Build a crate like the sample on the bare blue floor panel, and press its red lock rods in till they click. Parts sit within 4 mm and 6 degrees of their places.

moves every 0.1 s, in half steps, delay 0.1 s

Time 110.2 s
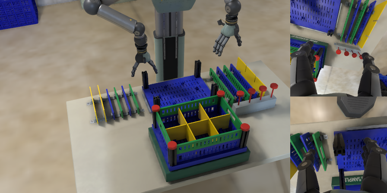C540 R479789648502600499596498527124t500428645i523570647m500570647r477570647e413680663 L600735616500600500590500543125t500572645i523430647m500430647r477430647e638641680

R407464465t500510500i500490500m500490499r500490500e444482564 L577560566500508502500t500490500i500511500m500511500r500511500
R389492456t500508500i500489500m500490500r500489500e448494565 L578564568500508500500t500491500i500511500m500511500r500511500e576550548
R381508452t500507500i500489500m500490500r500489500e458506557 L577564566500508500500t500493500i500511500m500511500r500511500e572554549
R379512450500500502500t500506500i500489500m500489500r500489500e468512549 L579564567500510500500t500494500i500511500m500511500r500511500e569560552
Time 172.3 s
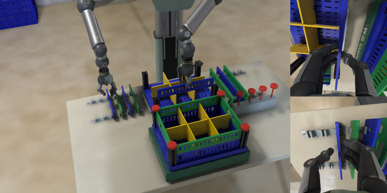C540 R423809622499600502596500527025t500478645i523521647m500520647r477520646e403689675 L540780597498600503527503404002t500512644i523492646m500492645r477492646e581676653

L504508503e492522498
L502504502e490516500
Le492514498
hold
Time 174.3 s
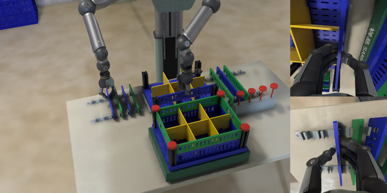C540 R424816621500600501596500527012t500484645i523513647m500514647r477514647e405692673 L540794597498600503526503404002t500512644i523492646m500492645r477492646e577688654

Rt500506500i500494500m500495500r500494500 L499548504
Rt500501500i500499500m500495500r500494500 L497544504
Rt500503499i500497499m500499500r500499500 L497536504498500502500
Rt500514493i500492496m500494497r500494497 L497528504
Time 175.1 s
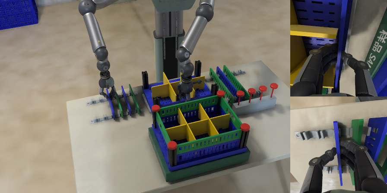C540 R424816622500600501596500527002t500489645i523509647m500509646r477509647e405692673 L540810597498600502526503404002t500512644i523492646m500492645r477492646e570702657

Rt500529482 L495498505
hold
hold
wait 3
R502474500 L497498505t500486494i500508497m500510495r500508497
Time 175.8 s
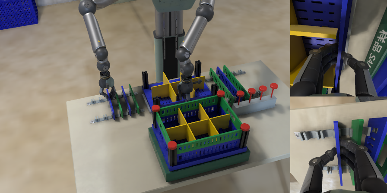C540 R424816622500600501596500527002t500489645i523509647m500509646r477509647e405692673 L540810597498600502526503404002t500512644i523492646m500492645r477492646e570702657

R502448502e490474508 Lt500501500i500501500m500501500r500501500
R502420502e485460515 L499496504i500499500m500499500r500499500
R504400503 L501494504
R519386506 Lt500500499i500499500m500499500r500499500
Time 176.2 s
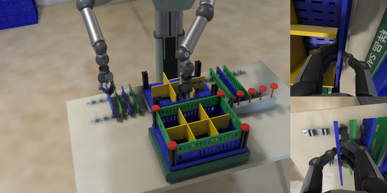C540 R424800621500600501596500527002t500489645i523508647m500509646r477509647e401685678 L540809597498600502526503404006t500514645i523490647m500491646r477491647e571701657

R540384512 L505490505i500499500r500499500
R570398516500500498500 L507468505t500504500i500495500m500495500r500495500
R594420521 L511442506500498500500t500509500i500490500m500491500r500490500
R613444524e525480464 L521418518500490498500t500512500i500488500m500488500r500488500
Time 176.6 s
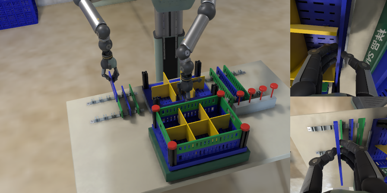C540 R434781624500600500596500527002t500489645i523508647m500509646r477509647e398680681 L540805597498600502526502404010t500516645i523488646m500488646r477488646e573699656

R623468526502500498500e537478448 L536404534500482498500t500513500i500487500m500487501r500487500
R627480527 L562418555500468500500t500508500i500490500m500490501r500490500
R627486527 L585448574500456500500i500494500r500494500
R629488530500500498500 L595476584500448500500
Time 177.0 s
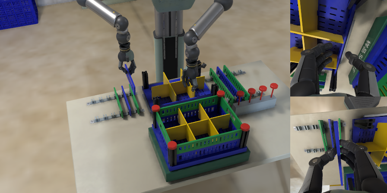C540 R464774629501600501596499527002t500489645i523508647m500509646r477509647e408675668 L553787607499600501548502412037t500528645i523474647m500474647r477474647e602682653

R627486527e568492434 L599494587500446500500
R625486527501500496500e576488436 L599504589502446500500
R625486527e592474435 L595504588502446500500
R627486527e600474436 L597504588500444498500
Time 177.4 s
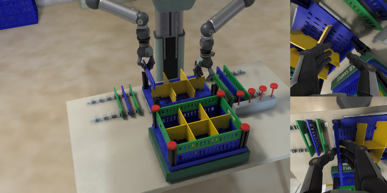C540 R489772634502600501596498527002t500489645i523508647m500509646r477509647e420674658 L571786623498600501576502435038t500529645i523473647m500473647r477473647e624683659

R625486527500500498500e603482445 L599506587500446498500
R625488529 L599506585500446500500
R625486527 L595504586500446500500e592506581
R625486527501500496500 L595504586500444500500e585502588
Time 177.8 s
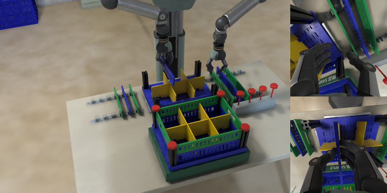C540 R520769640503600502596497527002t500489645i523508647m500509646r477509647e450669643 L596788644499600500597501477038t500529645i523473647m500473647r477473647e653685679

R621486526 L594508584500446500500e577502595
R619488528 L588522581502448500500
R621486526498500498500e621478497 L581540575502452500500
R621488526e623474508 L560566557500466498500
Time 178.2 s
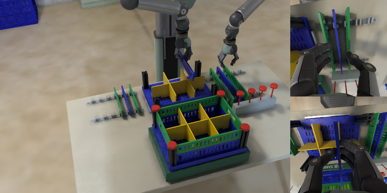C540 R547767646504600502596496527002t500489645i523508647m500509646r477509647e475668640 L616793661499600500599501516038t500529645i523473647m500473647r477473647e668687701

R619492526499500496500e615492515 L538578536500478498500
R604512523 L517570518500488500500
R577532515 L503550505
R545542511 L496526501
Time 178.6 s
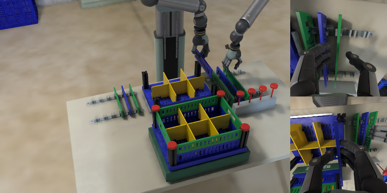C540 R570769650505600502596495527002t500489645i523508647m500509646r477509647e498669643 L622808666499600500596501527038t500529645i523473647m500473647r477473647e669693704

R517540507
R502522502
Rt500528483m500484492r500483491
hold
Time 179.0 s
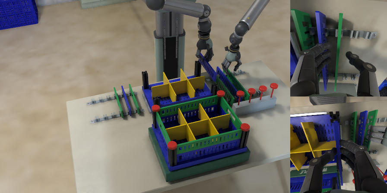C540 R573775651506600502596494527002t500489645i523508647m500509646r477509647e501673644 L622809666499600500596501527038t500529645i523473647m500473647r477473647e669694704

R497498504
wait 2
R496498501 L496498501
R496500501 L494498499
hold
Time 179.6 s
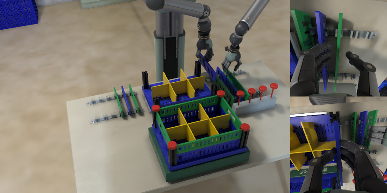C540 R573775651506600502596494527001t500489645i523508647m500509646r477509646e501673644 L622809666499600500596501527038t500529645i523473647m500473647r477473647e669694704

L496498501
hold
hold
hold
R495502503
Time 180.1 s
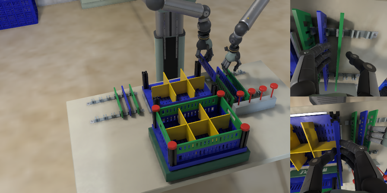C540 R573775651506600502596494527001t500489645i523508647m500509646r477509646e501674644 L621809666499600500596501527038t500529645i523473647m500473647r477473647e669694703

R495506503
R496508501498500498500
R498508502498502498500
R497508504
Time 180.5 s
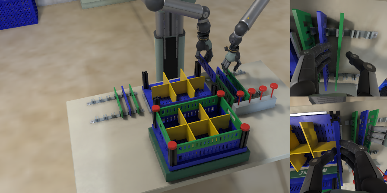C540 R572777651507600501596493526001t500489645i523508647m500509646r477509646e500675643 L621809666499600500596501527038t500529645i523473647m500473647r477473647e669694703

R497508504
R498508502
R498508502
R498508502
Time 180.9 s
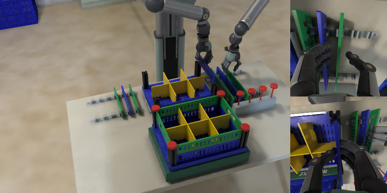C540 R572780651507600501596493526001t500489645i523508647m500509646r477509646e500677643 L621809666499600500596501527038t500529645i523473647m500473647r477473647e669694703

R498508502
R498504502
hold
hold
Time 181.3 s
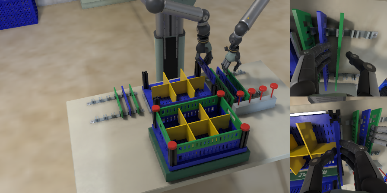C540 R572781651507600501596493526001t500489645i523508647m500509646r477509646e500678643 L621809666499600500596501527038t500529645i523473647m500473647r477473647e669694703

R495518503 L504500478t500498500i500502500m500502500r500502500
R495538503e506520499 L511504455t500495500i500505500m500505500r500505500
R496546501e510526500 L515510434500500498500m500505500
R498548500e512532502 L517516426t500495500i500505500m500505500r500505500
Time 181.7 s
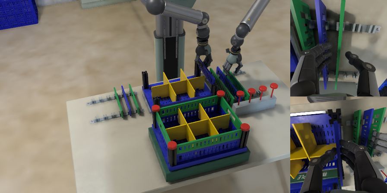C540 R572786651507600501596493526001t500489645i523508647m500509646r477509646e501680643 L623810659499600500596501527033t500526645i523475647m500476647r477475647e668694701

R498550502e509534504 L514522442t500495500i500505500m500505500r500505500e475510460
R497552504e509534504 L509524465t500495500i500505500m500505500r500505500e481510474
R498548502 L502514488t500495500i500505500m500505500r500505500e489506486
R497550504 Lt500495500i500505500m500505500r500505500
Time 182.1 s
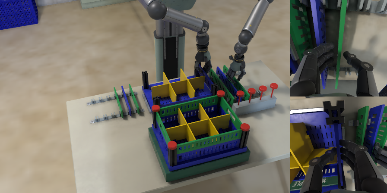C540 R572798651507600501596493526001t500489645i523508647m500509646r477509646e503687644 L626815648500600500596500527022t500521645i523481647m500482647r477481647e663696693

R497544504 Lt500495500i500505500m500505500r500505500
R498536502 L498498502t500495500i500505500m500505500r500505500
R496528499 Lt500495500i500505500m500505500r500505500
R496520501 Lt500495500i500505500m500505500r500505500
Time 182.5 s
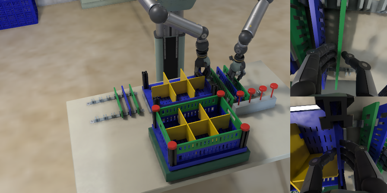C540 R572807651507600501596493526001t500489645i523508647m500509646r477509646e505694646 L626816648500600500596500527011t500516645i523487647m500487647r477487647e663696693

R498510502 Lt500495500i500505500m500505500r500505500
Lt500498500i500505500m500506500r500505500
Lt500499500i500501500m500501500r500501500
Lt500488494i500506497m500506497r500505497
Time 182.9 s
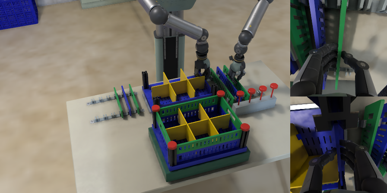C540 R572810651507600501596493526001t500489645i523508647m500509646r477509646e505696646 L626816648500600500596500527005t500514646i523491647m500491648r477491647e663696693

Lt500477488i500511495m500511494r500511495
Lt500469481i500516492m500516491r500516492
Lt500471482m500516492r500515493
Lt500472483
hold
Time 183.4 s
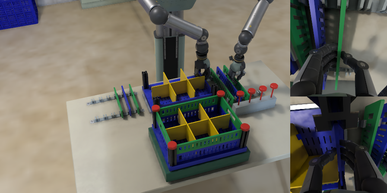C540 R572810651507600501596493526001t500489645i523508647m500509646r477509646e505696646 L626816648500600500596500527002t500511644i523491646m500491646r477491646e663696693

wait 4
L500496502
hold
Rt500527484i500482491m500483491
hold
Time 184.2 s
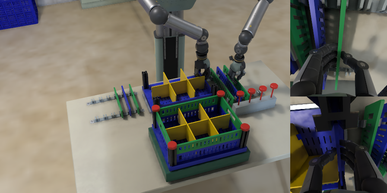C540 R572810651507600501596493526001t500489645i523508647m500508646r477509646e505696646 L626816648500600500596500527002t500511644i523491646m500491646r477491646e663696693

Rt500521489i500486494m500487494r500487494 L498494502
Rt500508497i500495498m500496498r500495498 L497476504
R498496502t500499500i500501500m500501500r500501500 L499454504
L500428502
R497494504i500501500r500501500 L498408500
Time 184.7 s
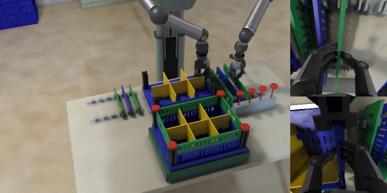C540 R572809651507600501596493526005t500487645i523510647m500510647r477510647e505696646 L626809648500600500596500527002t500511644i523491646m500491646r477491646e665692695

Rt500500499m500501500 L492392498500502498500
R498490502t500498500i500503500m500503500r500502500 L483384495500506498500e505448503
R496470499t500493499i500508499m500507499r500507499 L465388483502516500500
R494444499t500489499i500510499m500510499r500510499 L443402468502528500500e472448456
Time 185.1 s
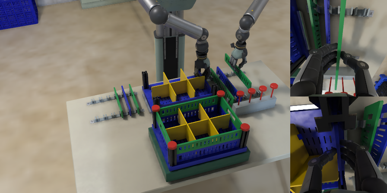C540 R572809651507600501596493526007t500486645i523511647m500512647r477511647e505695646 L625789647500600499597500525002t500511644i523491646m500491646r477491646e667684698

R484418499t500492500m500508500r500508500e478442486 L421428454502540500500e449444427
R468400498e461426482 L407454447504548501500e428444410
R437402490 L398472441504554501500e413456405
R411422484 L396486441502554500500e409476413
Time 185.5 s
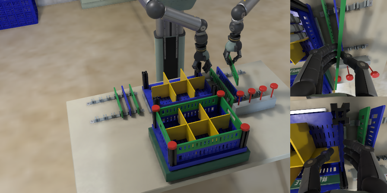C540 R569792651507600501596493526025t500478645i523520646m500520646r477520646e499683643 L609773638499600501600501497002t500511644i523491646m500491646r477491646e657672685

R392454481502498502500 L394494440502554502500e409492423
R380480480 L396496441502554502500e398498427
R376494479500500502500 L396496441502554502500e391496434
R374500477500500502500 L394494438502556502500t500473484i500516492m500517492r500516492
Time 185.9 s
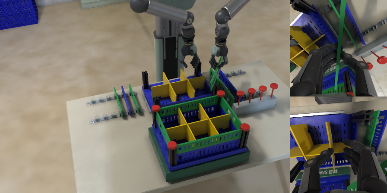C540 R543781646506600501596494527025t500478645i523521646m500521646r477521647e471672639 L583771622499600504588503452002t500511644i523491646m500491646r477491646e631668664

R376504477 L396492441501554504500
R374504479499500504500 L396494441501554504500
R376504479e403490528 L398494441501554504500
R378502478e403488536 L398496441499554504500
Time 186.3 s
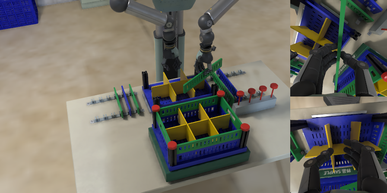C540 R519782641505600501596495527025t500478645i523521646m500521646r477521647e452672642 L563771610498600506565506424002t500511644i523491646m500491646r477492646e612668656

R378502478500500502500e404494542 L409502447499548504500
R378502478499500504500e403512548 L425510457500540502500
R378502478e406522555 L453520470500526502500
R378502478e410528562 L476526485500514502500
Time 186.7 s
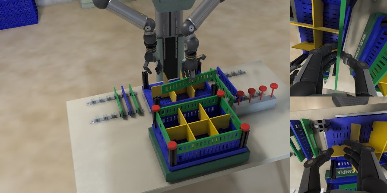C540 R488783635503600501596497527025t500477645i523521646m500521646r477521647e423672656 L541772598498600507530508405002t500511644i523491646m500491646r477491646e579674654

R382502479499500504500e418526563 L496518497
R380502480e433516562 L504504503
R378508478499498504500 L505498503498500502500
R382518479e455528552
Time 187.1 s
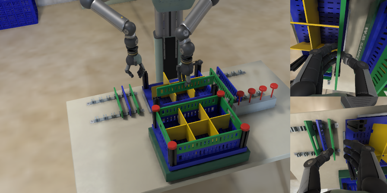C540 R465783630502600501596498527025t500477645i523521646m500521646r477521647e410675667 L539776596498600508526508404002t500511644i523491646m500491646r477492646e576676654

R392540481499500504500
R405566483
R437580488 L504496503
R464584495500500502500e511544488
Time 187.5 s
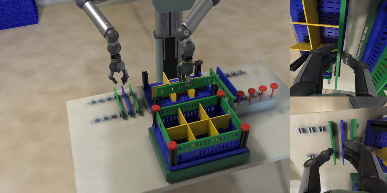C540 R439795625501600501596499527025t500477645i523521646m500521646r477521647e403683675 L539776596497600507526507404002t500511644i523491646m500491646r477492646e577676654

R486570499
R496550501
R500524502
hold
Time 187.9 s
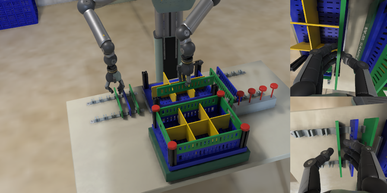C540 R435809624500600502596500528025t500477645i523521646m500521646r477521647e404689673 L539776596497600507526508404002t500511644i523491646m500491646r477492646e578676654

hold
hold
hold
hold
R504496503 L505498505
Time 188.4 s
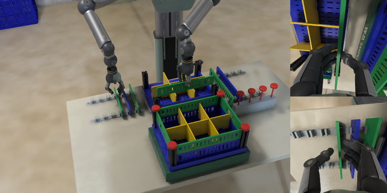C540 R435809625500600501596500528025t500477645i523521646m500521646r477521647e404689673 L539776596497600507526508404002t500511644i523491646m500491646r477492646e578676654

R508496502 L507500507
hold
hold
hold
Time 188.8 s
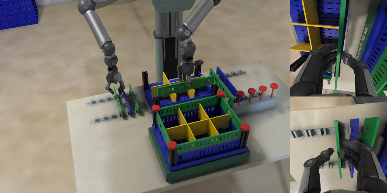C540 R436809624500600501596500528025t500477645i523521646m500521646r477521647e405689673 L540776596497600507526508404002t500511644i523491646m500491646r477492646e578676653

hold
L503502505
L503506505
L503506505
L503506505
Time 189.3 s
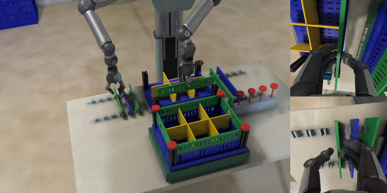C540 R436809624500600501596500528025t500477645i523521646m500521646r477521647e405689673 L540777597497600507526508404002t500511644i523491646m500491646r477492646e578677653

L503506505
L501508504
L501506504
L503506505
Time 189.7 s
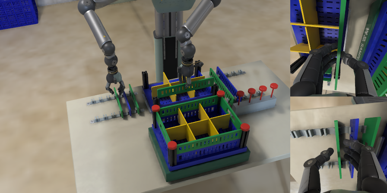C540 R436809624500600501596500528025t500477645i523521646m500521646r477521647e405689673 L540779597497600507526508404002t500511644i523491646m500491646r477492646e578678653

Lt500474485i500517491
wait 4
L501496504
hold
hold
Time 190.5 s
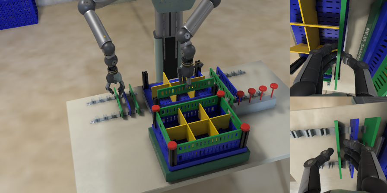C540 R436809624500600501596500528025t500477645i523521646m500521646r477521647e405689673 L540780597497600507526508404002t500511644i523492646m500492646r477492646e578679653

hold
R501510504t500503500i500497500m500497500r500496500 L503514505
R503524507500502502500t500505500i500495500m500496500r500495500 L503530505498502500500
R503530507m500496500r500495500 L501540504
R502524502500500500500t500505500i500495500m500496500r500495500 L502540502
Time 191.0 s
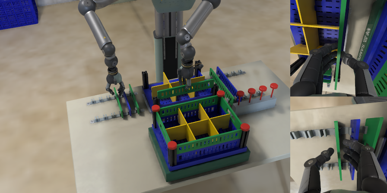C540 R436812625499600501596500527022t500479645i523519646m500519646r477518647e405691672 L540784597497600507526507404002t500511644i523492646m500492646r477492646e577681653

R500514502t500505500i500495500m500496500r500495500 L504534503
Rt500505500i500495500m500496500r500495500 L504524503
Rt500505500i500495500m500495500r500495500 L501518504
Rt500505500i500495500m500495500r500495500 L501514504
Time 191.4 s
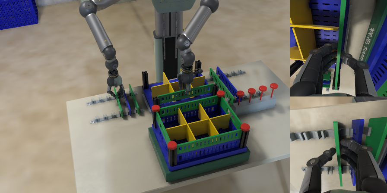C540 R436816625499600501596500527012t500485645i523513646m500514646r477512647e406693671 L540792596497600507525507404002t500511644i523491646m500492646r477492646e575687654

Rt500505500i500495500m500495500r500495500
Rt500499500i500495500m500495500r500499500 L503500505
Ri500500499m500495500r500500499
Rt500512495i500494498m500495498r500493497
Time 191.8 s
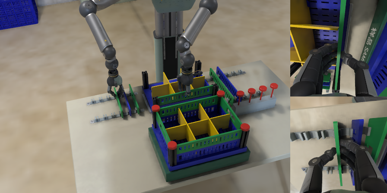C540 R436816625499600501596500527005t500487646i523509647m500510647r477510648e406693671 L540794597497600506525507403002t500511644i523491646m500492646r477492646e574689654

Rt500525487i500490495m500491495r500487494
Rt500532481i500485493m500486493r500483492
Ri500485493m500486493r500483492
Rm500485493
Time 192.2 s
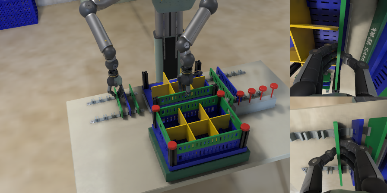C540 R436816625499600501596500527002t500489644i523509646m500509646r477508646e406693671 L540794596497600506525507403002t500511644i523491646m500492646r477492646e574689654

Rt500528483i500484493
hold
hold
R502474502 Lt500486493i500509496m500509496r500508496
R502448502 L503496505t500501500i500501500m500501500r500501500
